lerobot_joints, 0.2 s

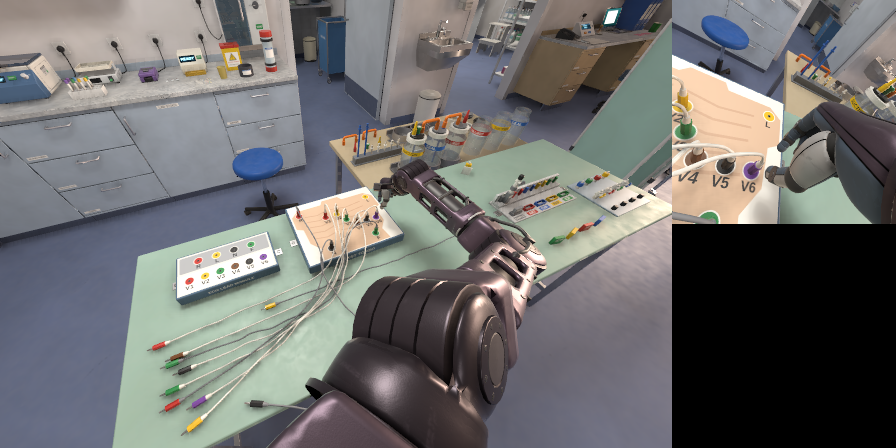R joints -37 54 47 88 51 -56 31, 292 -627 952, 11 8 -99, 60 -80 1, 11, tips 13 23 104, 13 55 105, 6 37 62, -9 34 55, -18 32 50. Torso joints 761. Base. Head -56 48. Camera 93 -70 1481, 37 -56 -74, -83 -55 0
{"j1.pos": -37.4, "j2.pos": 53.9, "j3.pos": 47.4, "j4.pos": 87.9, "j5.pos": 50.5, "j6.pos": -56.0, "j7.pos": 31.0, "grip.pos": 13, "thumb_x.pos": 12.5, "thumb_y.pos": 22.9, "thumb_z.pos": 104.3, "index_x.pos": 13.1, "index_y.pos": 55.3, "index_z.pos": 105.2, "middle_x.pos": 5.6, "middle_y.pos": 36.9, "middle_z.pos": 62.1, "ring_x.pos": -8.5, "ring_y.pos": 33.9, "ring_z.pos": 55.4, "little_x.pos": -17.9, "little_y.pos": 32.4, "little_z.pos": 49.7, "t1.pos": 761.4, "forward.pos": 0.0, "left.pos": 0.0, "turn_left.pos": 0.0, "pan.pos": -56.5, "tilt.pos": 47.6}

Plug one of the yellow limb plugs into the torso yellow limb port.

{"j1.pos": -41.6, "j2.pos": 54.5, "j3.pos": 54.6, "j4.pos": 88.5, "j5.pos": 54.1, "j6.pos": -58.3, "j7.pos": 24.6, "grip.pos": 15, "thumb_x.pos": 12.6, "thumb_y.pos": 21.6, "thumb_z.pos": 104.3, "index_x.pos": 13.0, "index_y.pos": 56.2, "index_z.pos": 105.2, "middle_x.pos": 5.6, "middle_y.pos": 36.9, "middle_z.pos": 62.2, "ring_x.pos": -8.7, "ring_y.pos": 34.0, "ring_z.pos": 54.6, "little_x.pos": -17.8, "little_y.pos": 32.4, "little_z.pos": 50.0, "t1.pos": 761.4, "forward.pos": 0.0, "left.pos": 0.1, "turn_left.pos": 0.0, "pan.pos": -56.4, "tilt.pos": 47.6}
